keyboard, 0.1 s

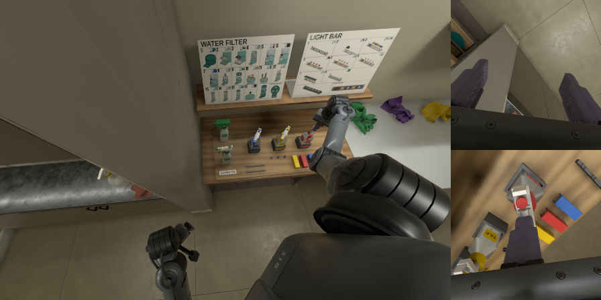R 520 807 524, 0 100 0, 81 0 -58, 0. L -173 739 -35, 0 100 0, -64 0 -77, 94. Base. Head -50 65. Camera 1886, 0 90 43, 100 0 0

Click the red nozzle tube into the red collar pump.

R> f2
